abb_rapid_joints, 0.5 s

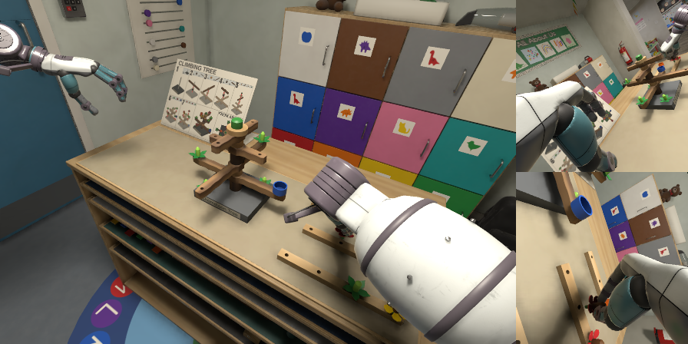R joints 134 57 -94 117 -130 76 -148, 786 -273 95, 19 -46 -87, 92 39 0, 0, tips 22 44 152, 24 72 154, 9 55 79. L joints 131 83 -78 93 127 -55 -39, 747 487 243, 30 -29 -91, -66 62 -42, 74, tips 22 -11 153, 34 -105 155, 9 -105 155. Torso joints 270. Base. Camera 277 -255 572, 73 34 -59, 46 -88 7
T_ROB_R: MoveAbsJ [134.0,57.2,-93.5,116.7,-129.5,76.3,-148.4], vmax, fine, tool0;
T_ROB_R: g_MoveTo 0.0;
T_ROB_R: Set_thumb [21.6,44.0,152.5];
T_ROB_R: Set_index [24.2,71.6,154.3];
T_ROB_R: Set_middle [9.0,55.1,78.8];
T_ROB_L: MoveAbsJ [131.2,82.9,-78.1,93.3,127.1,-54.6,-39.2], vmax, fine, tool0;
T_ROB_L: g_MoveTo 73.7;
T_ROB_L: Set_thumb [21.5,-10.9,153.1];
T_ROB_L: Set_index [33.8,-104.6,154.5];
T_ROB_L: Set_middle [8.8,-105.4,154.6];
Set_torso [269.6];
Set_base [0.0,0.0,0.0];

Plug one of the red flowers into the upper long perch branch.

T_ROB_R: MoveAbsJ [138.8,51.1,-91.4,120.2,-123.8,80.0,-148.1], vmax, fine, tool0;
T_ROB_R: Set_thumb [22.5,51.2,150.5];
T_ROB_R: Set_index [25.1,64.5,152.1];
T_ROB_R: Set_middle [9.0,55.1,78.7];
T_ROB_L: MoveAbsJ [131.3,82.9,-78.1,93.4,127.0,-54.6,-39.1], vmax, fine, tool0;
T_ROB_L: Set_thumb [21.4,-11.2,153.1];
T_ROB_L: Set_middle [8.6,-105.0,154.7];
Set_base [0.1,-0.1,0.0];
